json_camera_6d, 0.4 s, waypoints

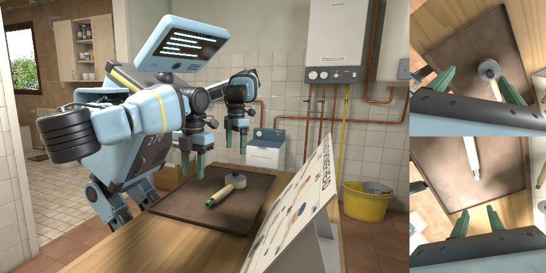R -33 104 727, 0 97 22, 84 12 -52, 40. L 121 44 988, 1 98 21, 39 19 -90, 96. Base. Camera 1197, 0 -98 -21
{"right": {"position": [-0.033, 0.104, 0.727], "rotation": [0.537, -0.189, 0.822, 0.844, 0.118, -0.524], "gripper": 0.040}, "left": {"position": [0.121, 0.044, 0.988], "rotation": [0.920, -0.087, 0.382, 0.392, 0.187, -0.901], "gripper": 0.096}, "base": [0.000, 0.000, 0.000]}

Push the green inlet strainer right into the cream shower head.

{"done": true}
